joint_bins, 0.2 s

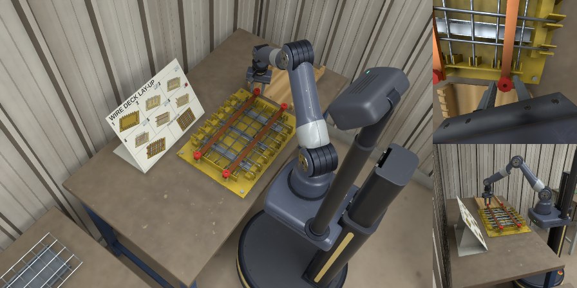R joints 35 53 70 1 58 -148, 501 -302 918, -1 2 -100, 92 39 0, 39. Torso joints 551. Base. Camera -95 801 2220, 35 -46 -81, -80 -61 0

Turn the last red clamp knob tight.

127 128 129 127 126 130 0 128 128 128 128
